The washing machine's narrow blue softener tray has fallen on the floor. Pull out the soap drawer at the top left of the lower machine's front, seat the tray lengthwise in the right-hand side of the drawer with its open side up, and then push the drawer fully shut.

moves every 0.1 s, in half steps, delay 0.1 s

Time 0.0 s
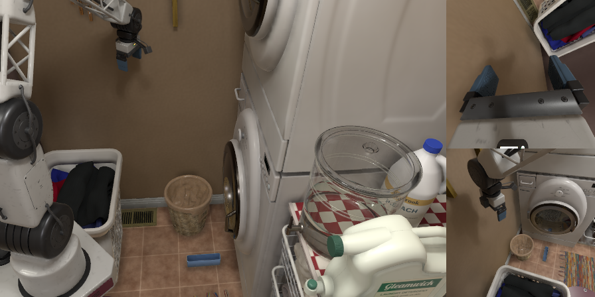C540 R417683593495599512463509407094e393556454

hold
R508502500498496498500
R522504500495488495500
R538508502491478492500
R553510502488472489500
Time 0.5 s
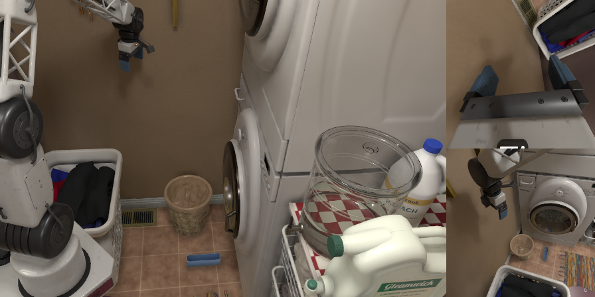C540 R420683593496600509469508405094e394557455

R561512502486468487500
R565512503486464487500
R565512503486464487500
R565512503486464487500
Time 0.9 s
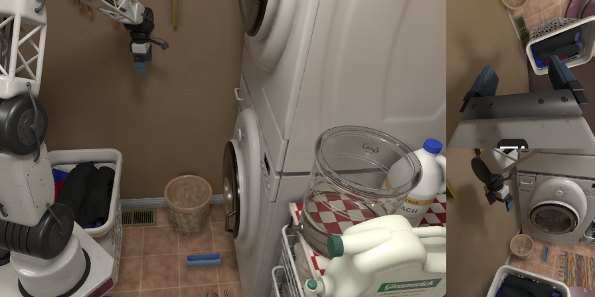C540 R433686593504600499494500400094e397559461

R565514503487464485500
R565512503487466485500
R565512503486466487500
R564512505486464487460
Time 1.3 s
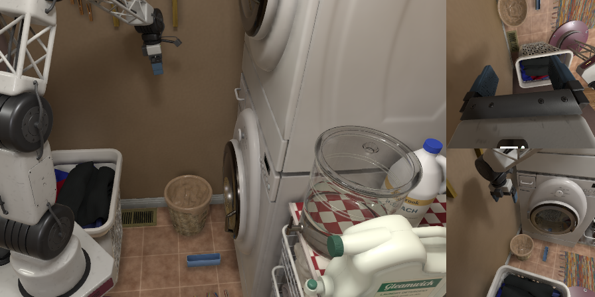C540 R447689594515598492520489403094e401561467

R564512505487464485460
R565512503487466485460
R563512502487466485500
R562510504487464485460
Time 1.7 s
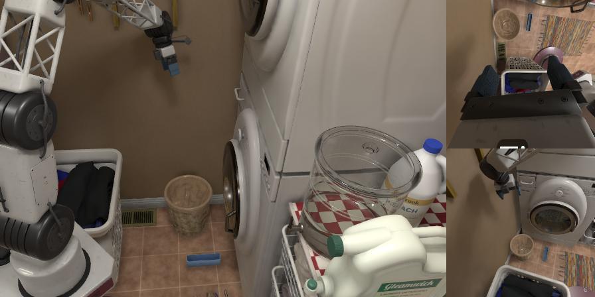C540 R461691595528595488542476413084e405564472

R564512505486464487460
R564512505486464487464
R562512504487466485500
R562510506487466485500
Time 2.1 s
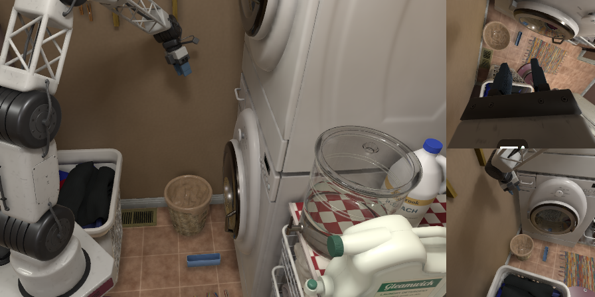C540 R475694596540591487561463430029e409566476

R562510506487464485500
R562510506487464485500
R562512506486464487500
R562512506486464487500
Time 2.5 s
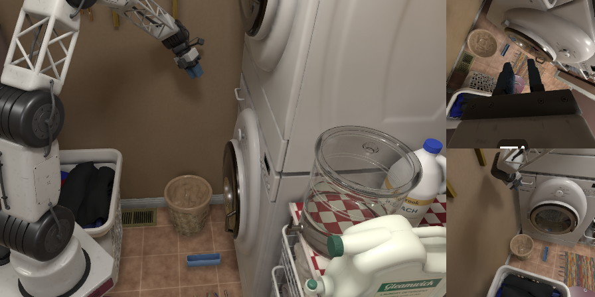C540 R488696597552585490572450452026e413569479

R562512506487466485500
R564514507487466485500
R564520507486464487500
R566524507486464487500
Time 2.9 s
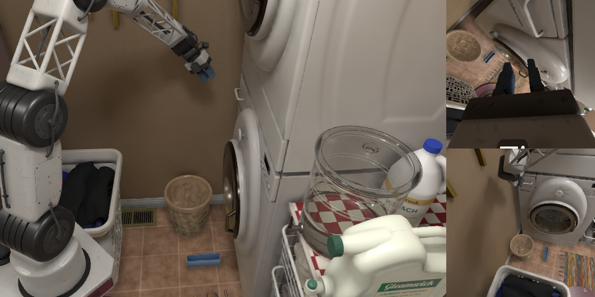C540 R502699598562578497576439478026e417571482

R566530509489466485500
R564536509488468487500
R556536507490474490500
R542532506493482493500
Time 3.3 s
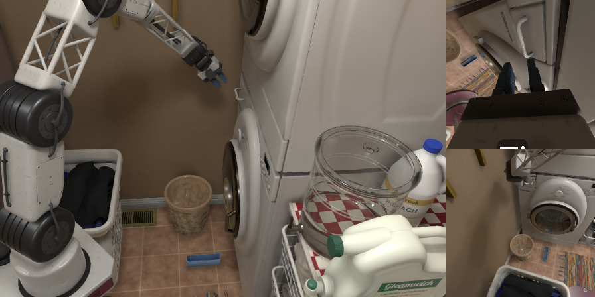C540 R516706600568573506573431502026e424575485

R526522503497490495500
hold
hold
hold
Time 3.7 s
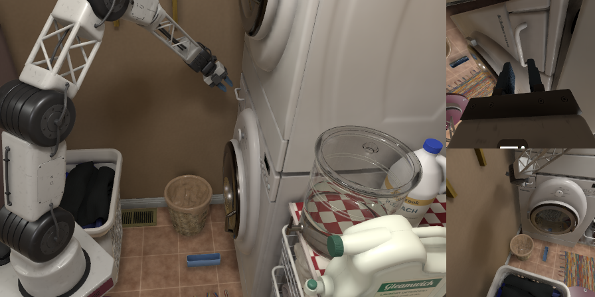C540 R520710600570571508570429509026e427578487

hold
R515516505
R529532508
R533538507
R531532506
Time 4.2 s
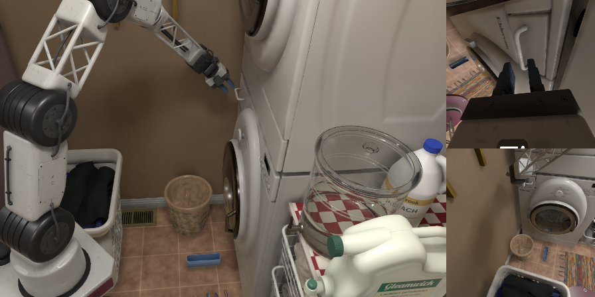C540 R524713601570571508570429508026e429580489

R527528505
R526526503
R522524502
R520520502
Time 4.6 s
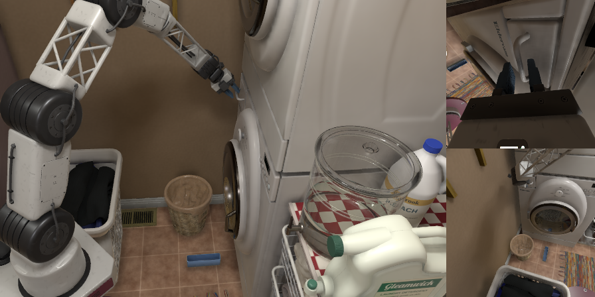C540 R530719602570571508570429509026e434585493

R512512502
R504504501
hold
R500500500500500500474
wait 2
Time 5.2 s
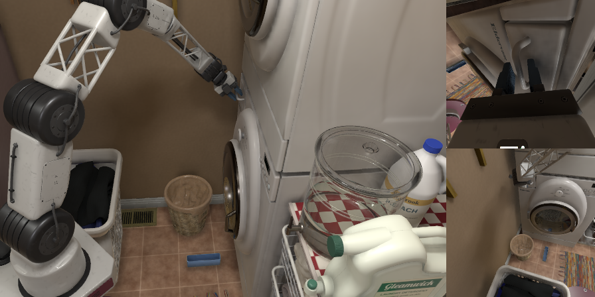C540 R532722603570571508570429508026e436587495

hold
hold
hold
hold
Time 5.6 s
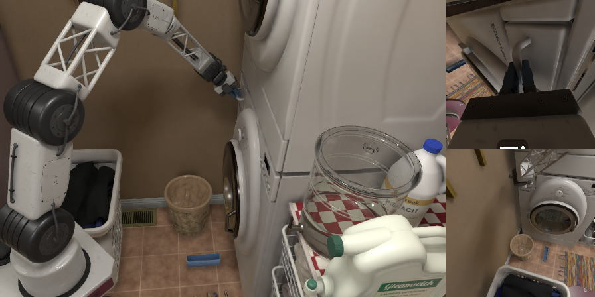C540 R532722603570571508570429509009e436587495

hold
R478500498
R452500495
R430500492
R418500490
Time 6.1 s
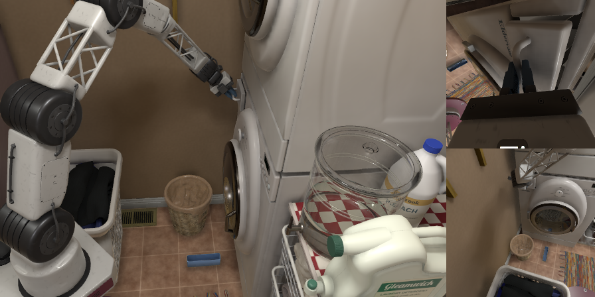C540 R528722602570571508570429509009e434586494

R414500489
R413500489
R414500489
R418500490
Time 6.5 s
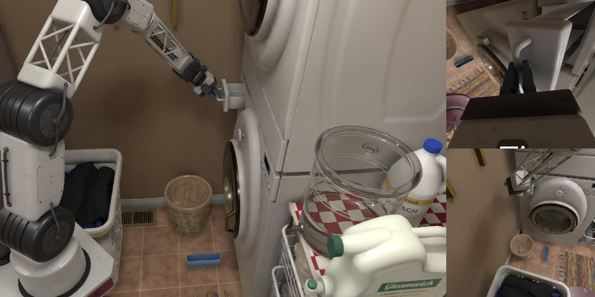C540 R508722600570571508570429509009e425582491

R434500491
R452500495
R464500495
R472500496
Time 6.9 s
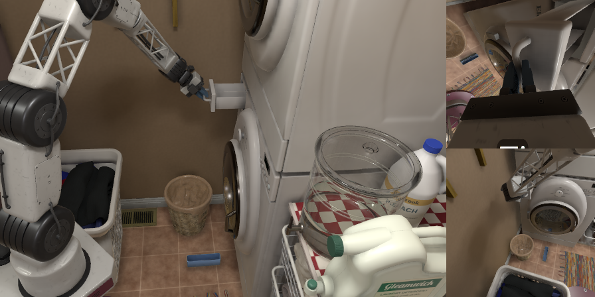C540 R495722598570571508570429509009e418579489

R484500497
hold
hold
R494500499502502500517
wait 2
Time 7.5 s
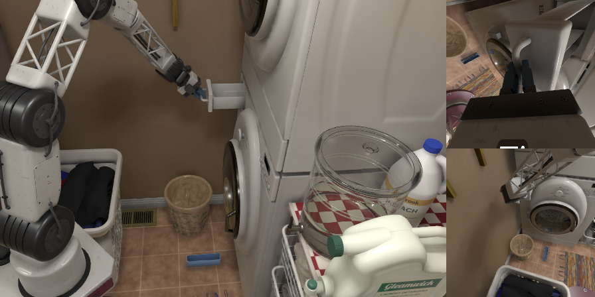C540 R493722598570570509570429509009e416579488

hold
hold
hold
R492490498
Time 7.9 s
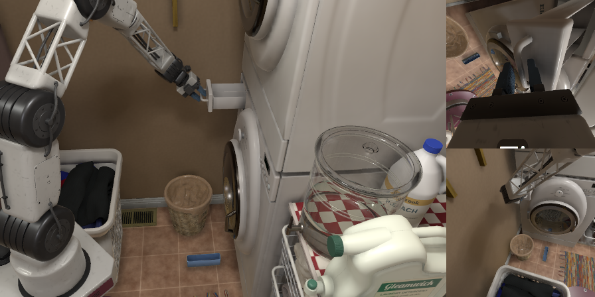C540 R492722598570571509570429508026e416578488

R476474497
R458464487500502500480
R447464471504504503500
R451486449507508504500e474468458
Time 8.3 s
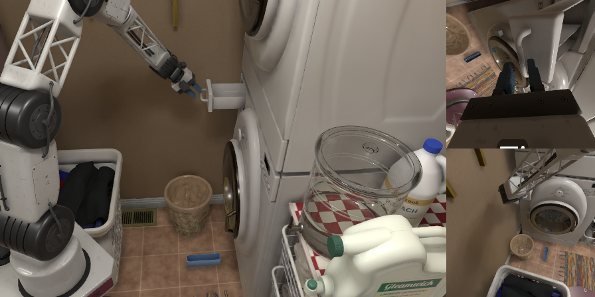C540 R485716596570571508570429507026e412576485

R468522426512514502500
R483552411514518503500
R490560406513520505500
R492562409515520505500
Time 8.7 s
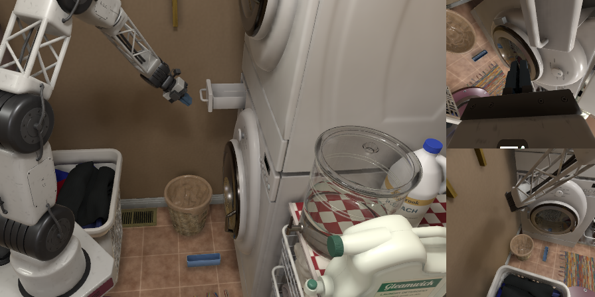C540 R479722580570571507572431493002e409571477

R494564409515518505500
R493566411515518505500
R494570415516520503500
R493578421516520503500
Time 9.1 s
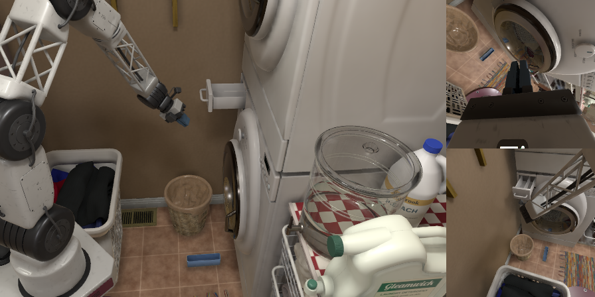C540 R478734563568573506572435477002e409573471

R494582427515520505500
R495586434515520505500
R498594440515522505500e519544518
R498598449517522505500e522552525
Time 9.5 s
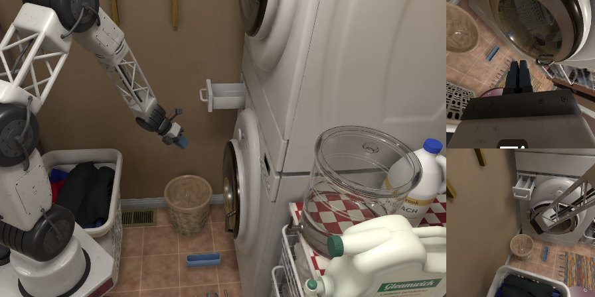C540 R476754545567574505569441457002e411580471

R497600453517520505500e522558525
R498602459518520504500
R499604465518520504500
R500606471517520505500
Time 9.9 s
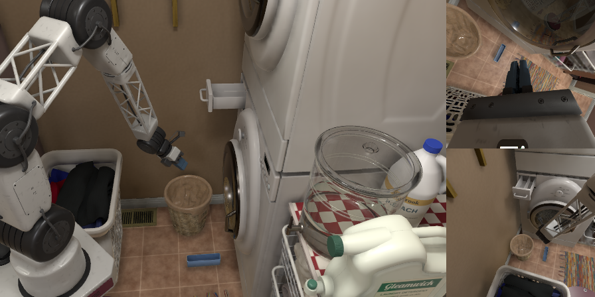C540 R476776536565576504562450440002e416593476

R501606476515520505500
R500608480515520505500e524584531
R502608482518520504500e523586529
R501608484518520504500
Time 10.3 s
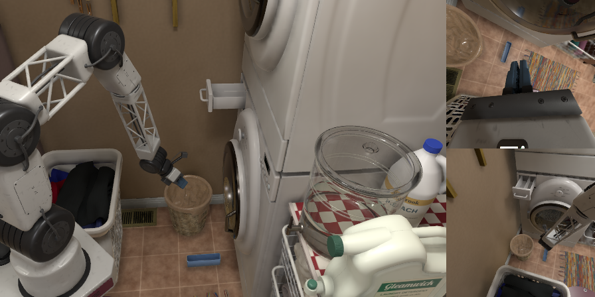C540 R476799531563578503553460425002e421610482

R501610486515518505500
R500610488515518505500
R502608488518518504500e519596518
R502608488518520504500
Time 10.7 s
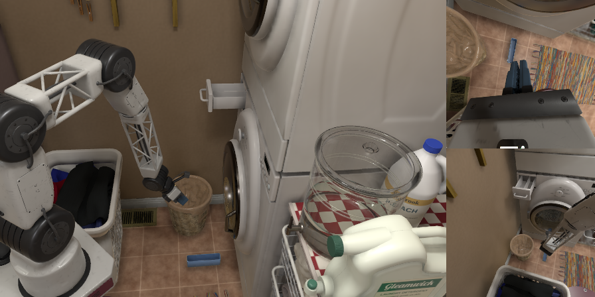C540 R476823528561579504542471414002e425630487

R502608488517520505500
R501608486515518505500
R500610488515518505500
R502610490516518503500e513602507
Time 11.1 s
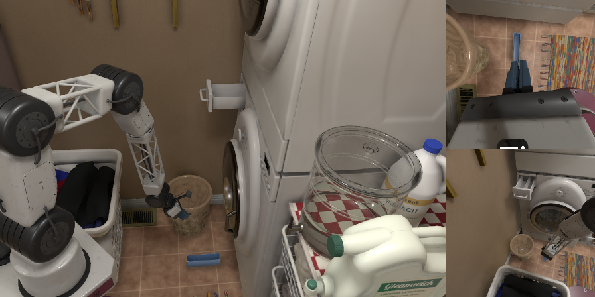C540 R477846525559580504530483406002e429651490

R505608493514516503500e515602507
R505606495512512502500e516600509
R507602497512510502500e519596516
R506598499510510502500e520592520
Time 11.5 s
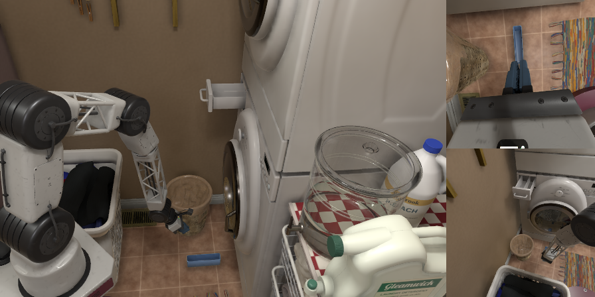C540 R478867524558581505520492402002e432673492

R507592504508508502500e519588518
R507590505505506503500e515586515
R509588506505504503500e514586511
R511588508504504501500
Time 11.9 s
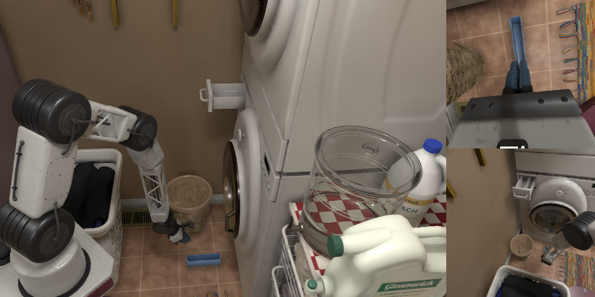C540 R480890524557582506513498401002e436693496

R511588508
R510586510502500500500
R510586510502500500500
R510578510e515576517
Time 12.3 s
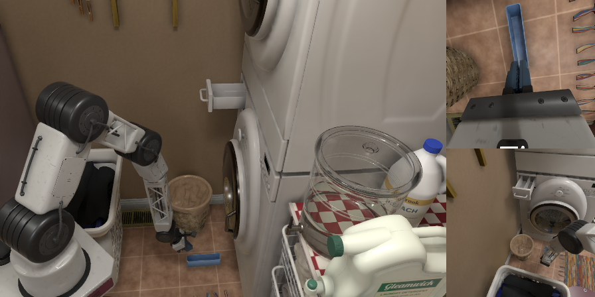C540 R482909526557582506511500401002e439712498

R509558508e516556522
R505536505
R502516502
R502504502
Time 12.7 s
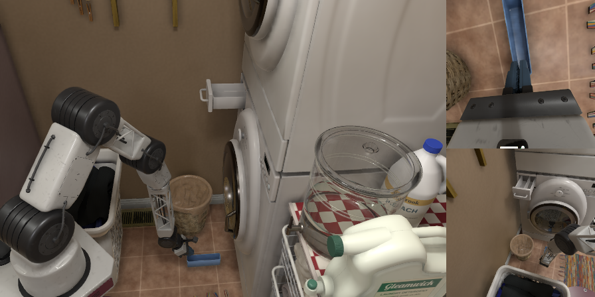C540 R483920527557582506511500401002e441724502

hold
hold
hold
R512518502
R524536505
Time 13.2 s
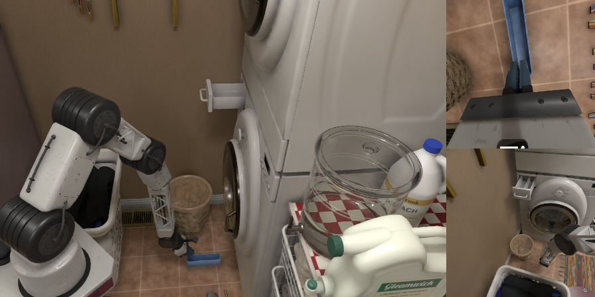C540 R484920528557582507511500401002e441725501

R528546504
R528548504
R526546503
R524540505
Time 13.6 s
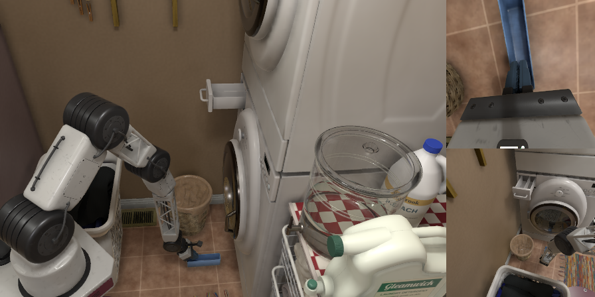C540 R490930528557582507511500401002e445734501

R518532502
R514524501500498500512
R508512502
R502506498500500500500
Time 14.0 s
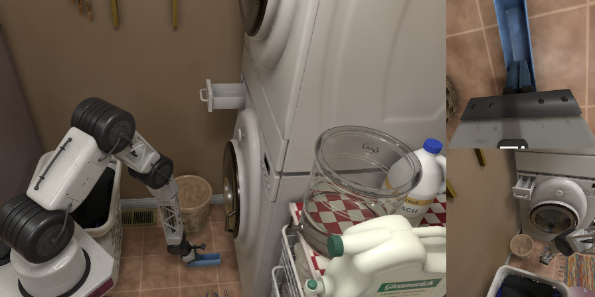C540 R494937529557582507512500401002e448742500

R500500500
hold
hold
hold
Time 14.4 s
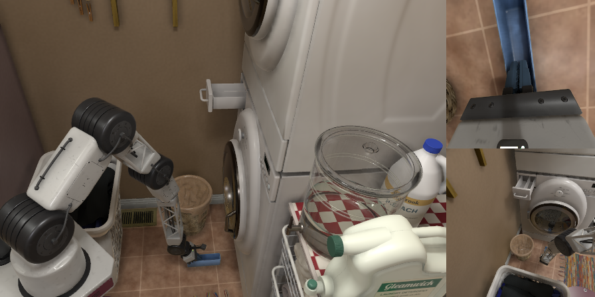C540 R494937529557582507512500401002e448742500

hold
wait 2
R500498500
R498480500
R496460499e501458506
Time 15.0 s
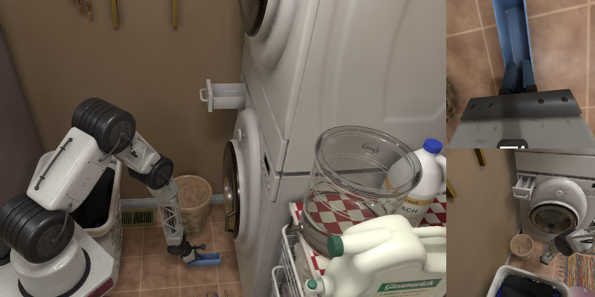C540 R494937529557582507512500401011e448742500

R492442500
R488432500
R486440499
R488456498
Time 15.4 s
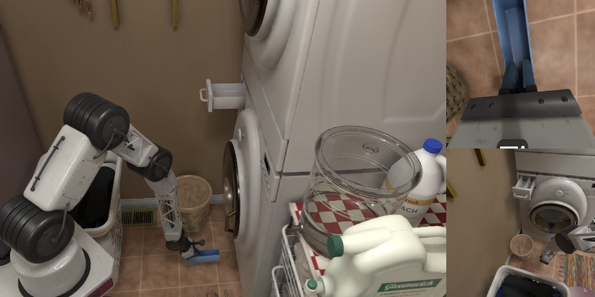C540 R492925529557582507512500401011e447731500

R494476499
hold
hold
hold
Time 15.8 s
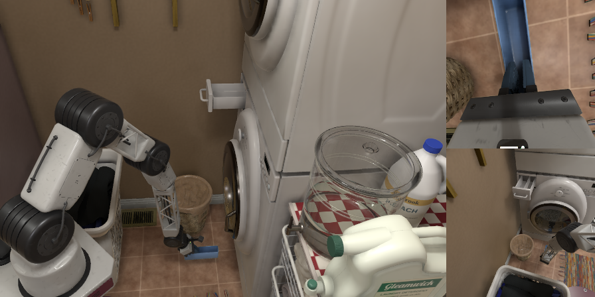C540 R490919528557582507512500401011e445725500

R496476501e502474513
R490450500500500498500e499448516
R488424500501500496500e492428511
R486412497501500494500e485416501
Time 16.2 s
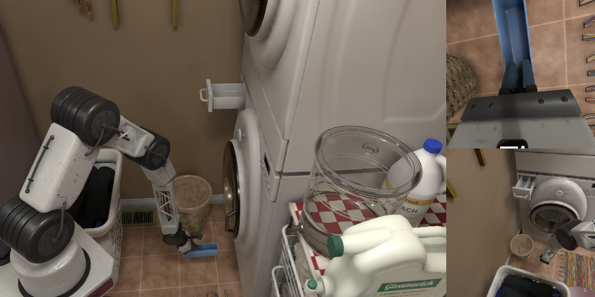C540 R489912528558581507512500401011e446719502

R488404500501500494500
R486404499499500494500
R485402501e482408498
R485398501499500496500e482404500
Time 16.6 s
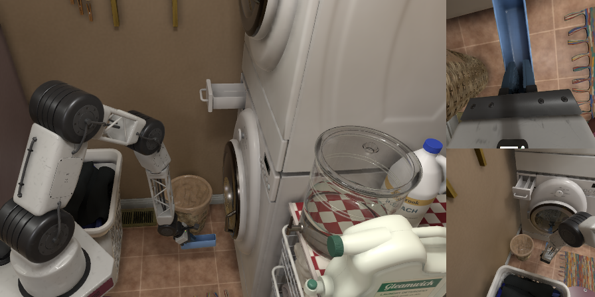C540 R486892528561579508512500401011e442701501

R487394502501500496500e479402494
R489390506501502494500
R491390506
R492390509499500496500
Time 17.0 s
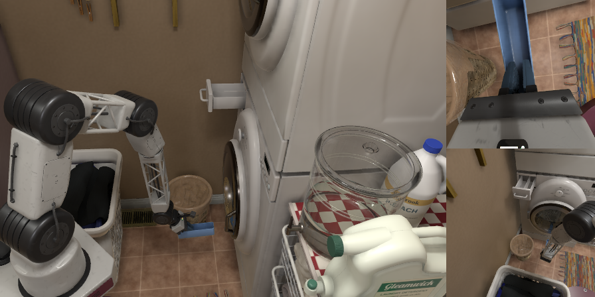C540 R483869528563577508512500401011e437680499

R492388509
R492388509500500498500e477398481
R494388511e479400482
R495388513500500498500e478402477
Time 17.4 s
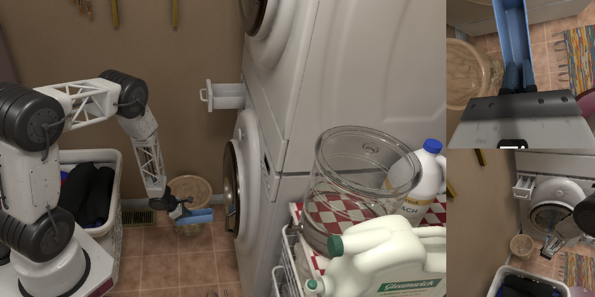C540 R481845530565576508512500401011e432658494

R497390514
R497390514
R497388516498502498500
R497388514e477406473
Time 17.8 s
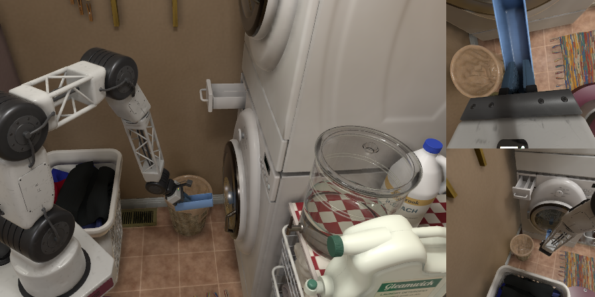C540 R480822533565575508512500401011e426637488

R497390514e478408469
R497388514e474410464
R495388515500500498500e475412462
R495390515e473414462
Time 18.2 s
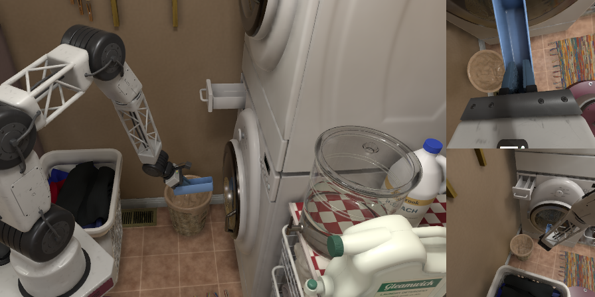C540 R479801535566575508512500401011e421617481

R497390514e473418460
R497390514e474420456
R497390514e472422456
R497388514e473424454
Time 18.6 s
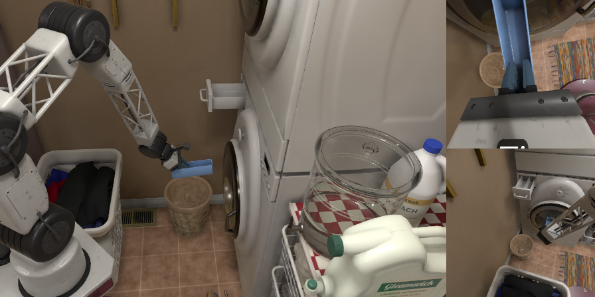C540 R478774538566574508512500401011e415600471

R497388514500500498500e473428454
R495390515
R495390515
R496392518
